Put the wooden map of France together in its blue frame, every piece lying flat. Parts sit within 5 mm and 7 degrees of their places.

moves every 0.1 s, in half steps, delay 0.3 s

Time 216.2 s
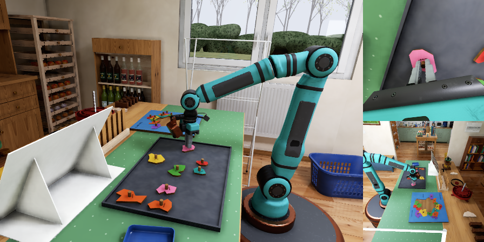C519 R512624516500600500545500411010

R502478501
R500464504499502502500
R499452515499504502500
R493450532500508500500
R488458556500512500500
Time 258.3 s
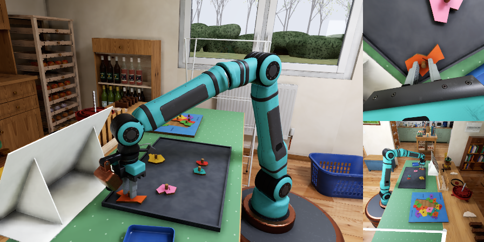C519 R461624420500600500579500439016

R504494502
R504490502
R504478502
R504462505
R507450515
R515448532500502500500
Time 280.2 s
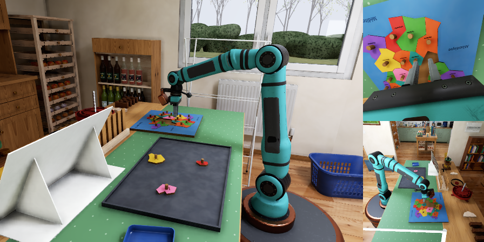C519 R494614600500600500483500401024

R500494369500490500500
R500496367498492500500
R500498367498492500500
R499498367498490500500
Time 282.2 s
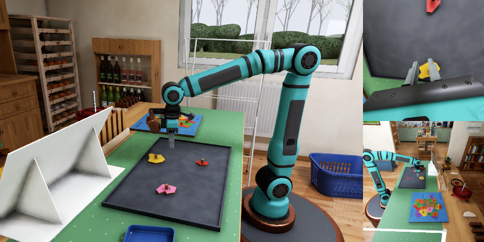C519 R492611487500600501512501401024

R500498368498492500500
R498498368498490500500
R499500370500490502500
R499502382500490502500
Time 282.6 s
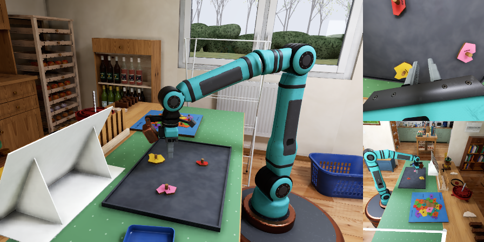C519 R492611464500600501517501401024

R500504396498492500500
R498508420498492500500
R498512440498494500500
R501516463
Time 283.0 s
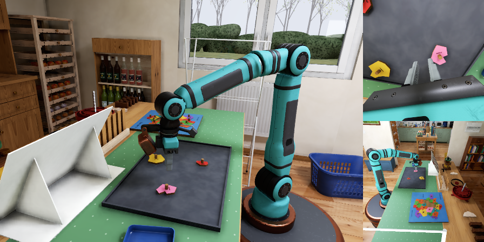C519 R492611442500600501523501403024

R501516480
R500514492
R501510496
R502506501
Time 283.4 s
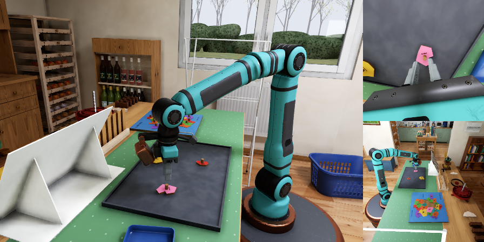C519 R491614432500600501526501403024

hold
hold
hold
hold
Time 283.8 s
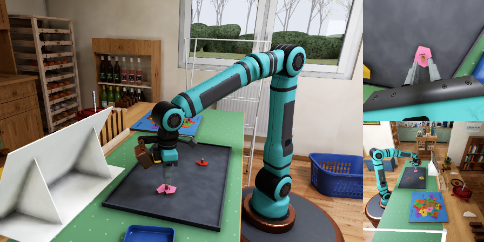C519 R491616431500600500526500403024

hold
R501498502
R503498505
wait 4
R502510501
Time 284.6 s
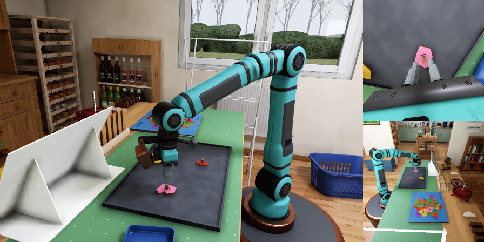C519 R491616431500600500526500403024

R501522502
R501532502
R501532502
R502526501
R502518501
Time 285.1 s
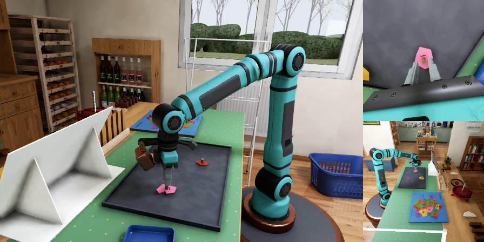C519 R491619431500600500526500403024

R502510501
hold
hold
hold
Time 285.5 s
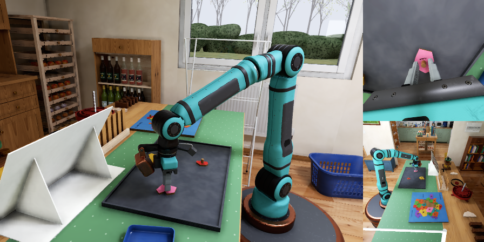C519 R491624431500600500526500403024

R501496502500498500476
hold
hold
hold
hold
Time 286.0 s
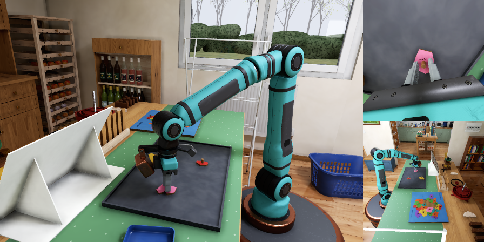C519 R491624431500600500526500403023

R502492501
R504484501
R503468503
R504456509500502500500
R501452525500504500500
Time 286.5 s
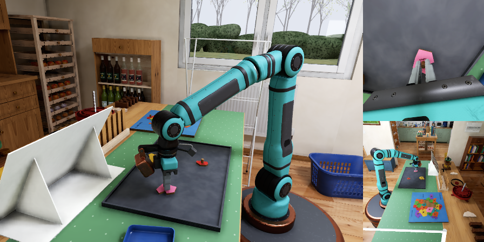C519 R491624431500600500527500404010

R500454546500506500500
R499460574500508500500
R500466597500508500500
R500478617500510500500
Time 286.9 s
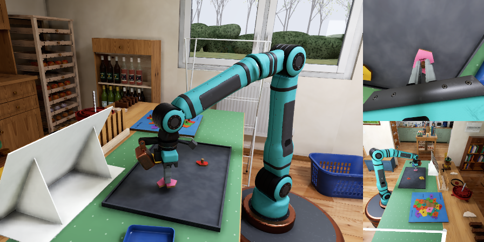C519 R492617434500600500525500403010

R499484627500510500500
R498492633502510500500
R498494632502510500500
R498498634502510500500
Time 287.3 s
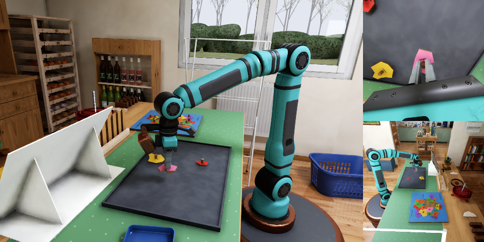C519 R491612451500600500520500402010

R500498634502510500500
R500498634502510502500
R500498633502510502500
R498498633502510500500
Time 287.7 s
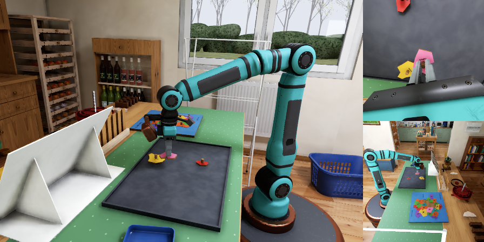C519 R490612473501600500514499401010

R498498635502510500500
R498498634502510500500
R498498634502510500500
R499498634502510500500
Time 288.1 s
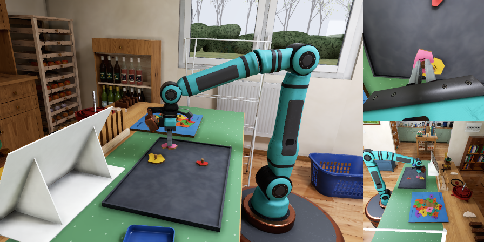C519 R490611496500600499508499400010

R499498632502510500500
R499500632502510500500
R499500632502510500500
R497500634502510500500
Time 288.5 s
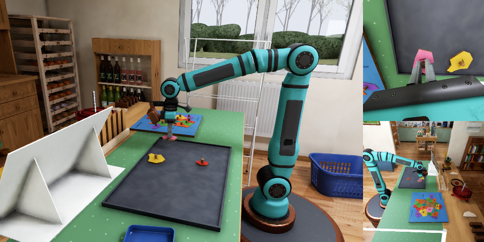C519 R489611520500600499502499400010

R497498634502510500500
R497498634502510500500
R499498632502510500500
R499500632502510500500
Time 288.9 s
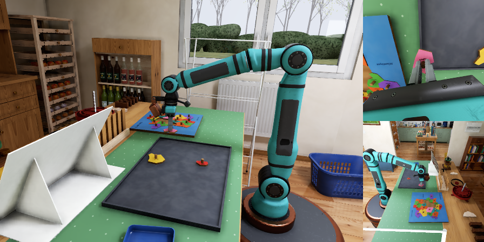C519 R489612543500600499495499400010

R499498633502510500500
R497498633502510500500
R497498631502510500500
R498502619502510500500
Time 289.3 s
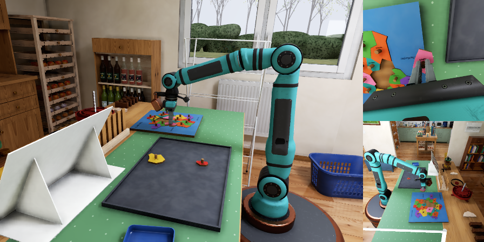C519 R489612566500600500489500401010

R499506603502510500500
R499510581502508500500
R498512559500506500500
R499516537500504500500
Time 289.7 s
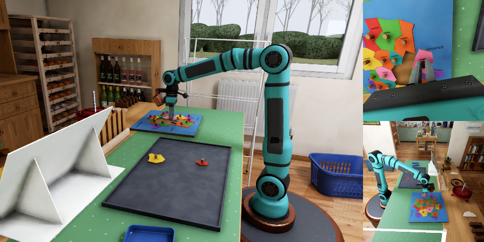C519 R488612588500600500483500401010

R500516520
R502514508
R500512502
hold
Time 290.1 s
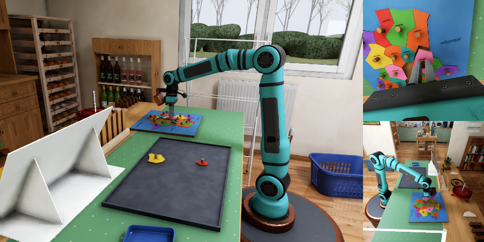C519 R488614598500600499479499402010

hold
R502498498
hold
hold
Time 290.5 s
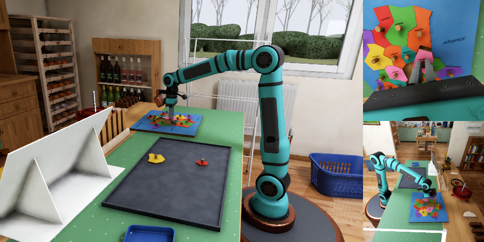C519 R488617599500600500479500402010

hold
hold
R501496496
hold
hold
R501498496
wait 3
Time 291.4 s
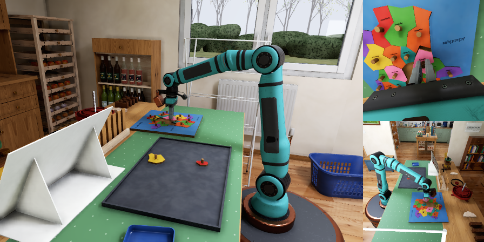C519 R488617599500600500479500402010

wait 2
R502506500
R502516498
R502522498
R502520498
R502516500
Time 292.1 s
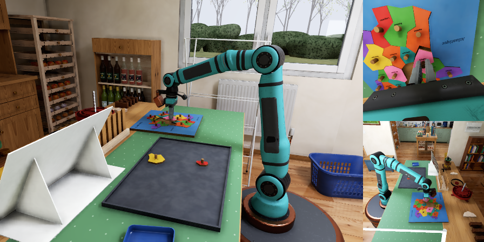C519 R488617599500600500479500402010

R502512500
R502510498
R502508498
R502508498
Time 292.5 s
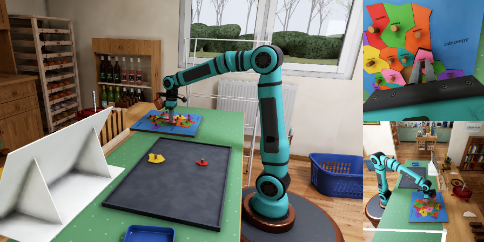C519 R488621599500600500479500402010

R504506497
R504504497
hold
R502498498
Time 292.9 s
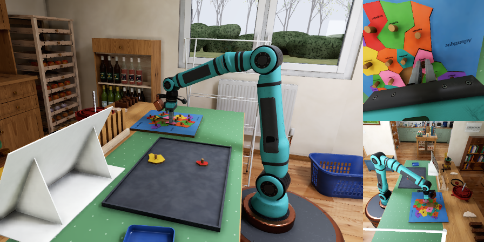C519 R488623599500600500479500402010

hold
hold
R502498498500500500514
hold
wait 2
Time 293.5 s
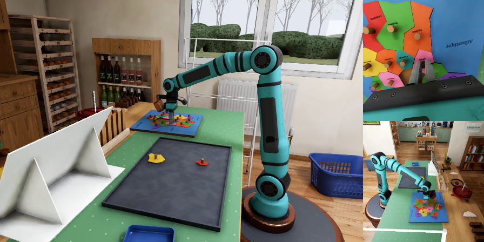C519 R488624598500600500479500402010

R502494498
R502488498
R501476496
R501462494
R499452484500506500500
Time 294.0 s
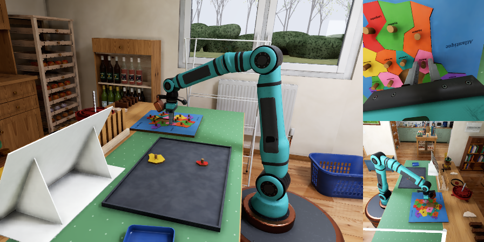C519 R488624598500600500479500402024

R497450466500512500500
R495456440500520500500
R493464413500524500500
R491472391500528500500
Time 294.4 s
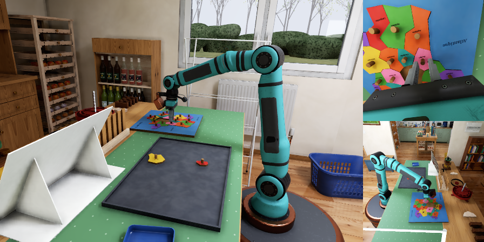C519 R488619597500600500479500402024

R488480376500528500500
R487488366500530500500
R486492363500530500500
R488496362498530501500
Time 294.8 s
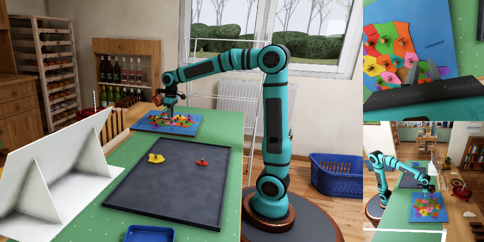C519 R487613585500600500466500406024

R488498362498528501500
R486498362498528501500
R486498361500530500500
R486498363500530500500
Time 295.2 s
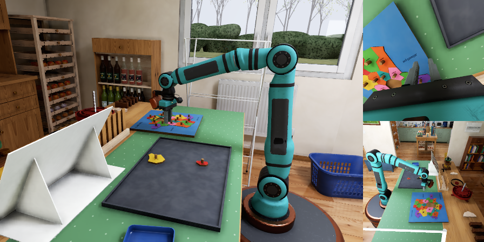C519 R484611561500600500449500414024

R487498363498530501500
R488498363498530501500
R487498364499530501500
R487498362497530500500
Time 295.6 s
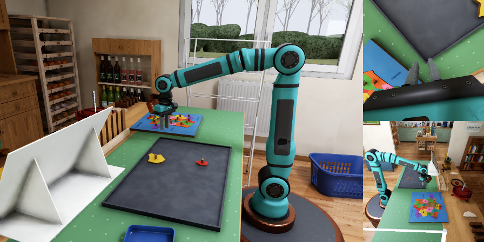C519 R481611537500600501435501424024

R486498362497528500500
R487500369497528500500
R490502386500530500500
R491508407500528500500
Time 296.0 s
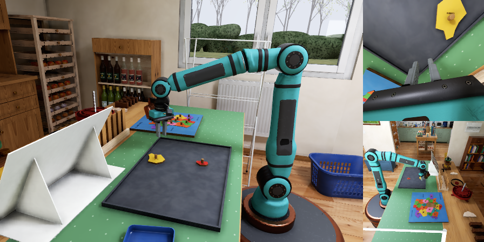C519 R479611514500600501422500437024

R492512429498522499500
R495514451497516501500
R498516472
R501514485
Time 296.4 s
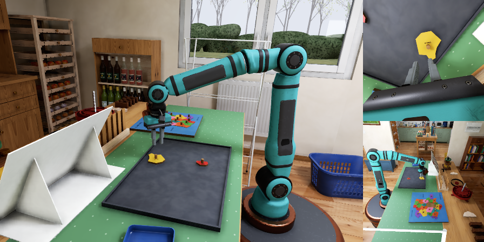C519 R477612493500600501412500452024

R502514496500502500500
R502508501
R502504501
hold
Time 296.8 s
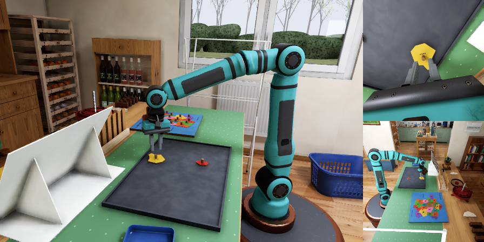C519 R476615486500600500409500458024

hold
hold
hold
hold
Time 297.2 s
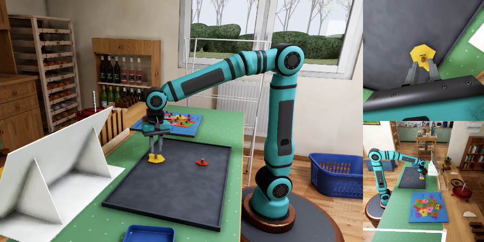C519 R476616486500600500409500459024

R503498503
R502498505
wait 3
R502510501
R502522501
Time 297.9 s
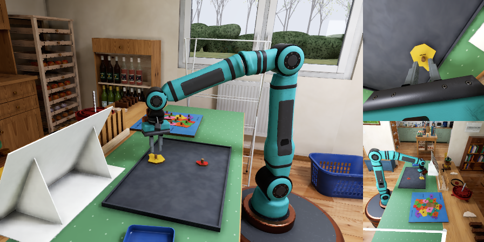C519 R476616486500600500409500459024

R503532503
R503532503
R504526502
R502520501
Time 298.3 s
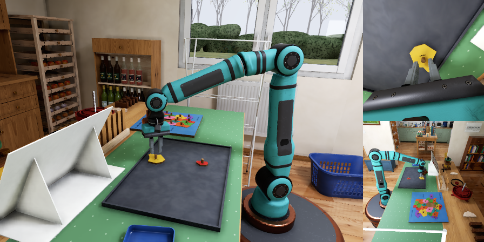C519 R476619486500600500409500459024

hold
hold
R502498501
hold
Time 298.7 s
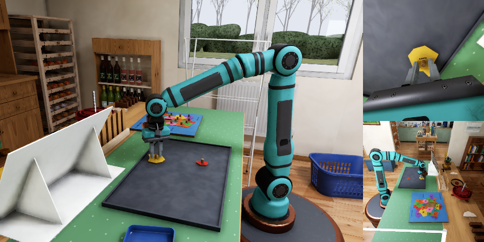C519 R476624487500600500409500459024

hold
R502498501500500500476
hold
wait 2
R502494501
